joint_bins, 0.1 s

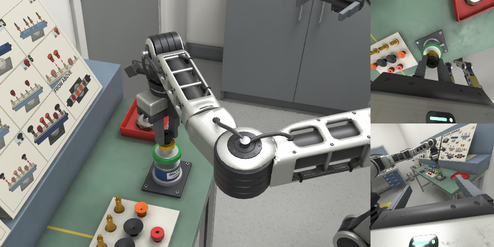R joints 10 36 14 117 -62 79 -45, 378 -181 261, 18 98 -7, 98 -18 -6, 110. L joints 81 52 -76 87 84 -97 -161, 496 302 130, 0 0 -100, -26 -97 0, 26. Torso joints 429. Base. Camera 34 909 807, 43 -63 -65, -82 -57 1

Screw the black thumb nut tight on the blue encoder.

128 128 128 128 128 128 128 255 128 128 128 129 128 128 127 0 128 128 128 128
